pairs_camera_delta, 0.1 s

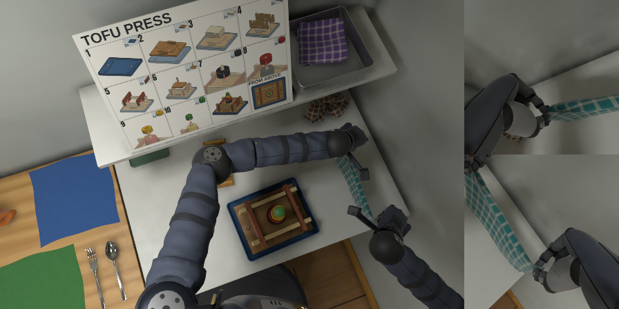R 413 191 1014, -1 31 95, 73 -65 21, 0, tips 15 40 123, 16 54 124, 7 45 63, -10 43 56, -22 42 51. L 347 -12 1079, -1 31 95, -82 55 -19, 0, tips 16 -40 123, 17 -54 124, 7 -45 63, -10 -43 56, -22 -42 51. Base. Camera 1180, 1 -30 -96

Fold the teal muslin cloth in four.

R: position x=-1 y=+5 z=-5 rotation rx=+0.5 ry=+0.1 rz=+0.0 grip=+1 thumb thumb_x=+1 thumb_y=+9 thumb_z=-3 index index_x=+1 index_y=-8 index_z=-3 middle middle_x=+0 middle_y=+0 middle_z=+0 ring ring_x=+0 ring_y=+0 ring_z=+0 little little_x=+0 little_y=+0 little_z=+1 | L: position x=-2 y=+5 z=-6 rotation rx=+0.5 ry=+0.1 rz=-0.1 thumb thumb_x=+0 thumb_y=-9 thumb_z=-3 index index_x=+1 index_y=+8 index_z=-3 middle middle_x=+0 middle_y=+1 middle_z=+1 ring ring_x=+0 ring_y=+0 ring_z=+0 little little_x=+1 little_y=+1 little_z=+1 | base forward=-43 left=+0 turn_left=-0.6
